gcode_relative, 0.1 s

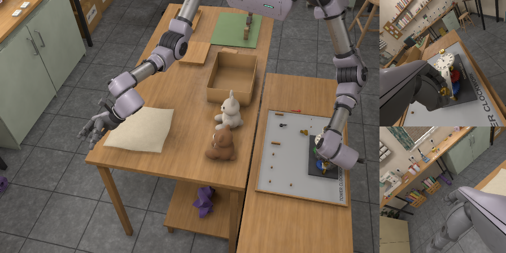R 774 -275 354, 87 -8 -49, -31 -86 -40, 96, tips 15 -12 123, 26 105 124, 5 106 125, -16 106 122, -40 102 103. L 228 437 93, -3 -2 -100, 81 58 -4, 18, tips 14 -30 124, 22 -64 126, 5 -63 125, -12 -43 56, -28 -40 51. Base. Camera 1211 526 1305, -53 -41 -74, -56 83 -6

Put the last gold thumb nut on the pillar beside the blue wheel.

T2 G91 G1 X0.0 Y0.0 Z0.0 A0.0 B0.0 C2.2 S19.1
T2 M100 (thumb) 0.0 3.0 0.5
T2 M100 (index) 0.0 -2.1 0.6
T2 M100 (middle) 0.0 -1.6 0.6
